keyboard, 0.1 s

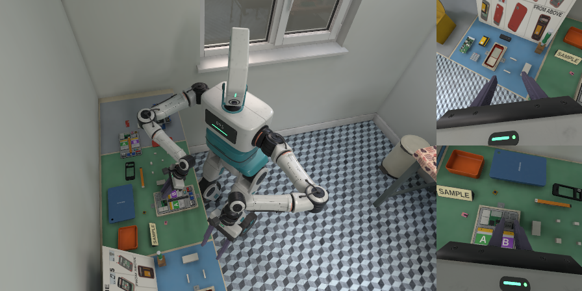R -218 1258 708, -48 86 -14, -27 0 96, 25. L 27 1139 388, -33 87 -38, -76 0 65, 70. Base. Camera 2122, 4 77 63, 100 -5 0

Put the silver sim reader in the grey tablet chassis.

R> f1 x3
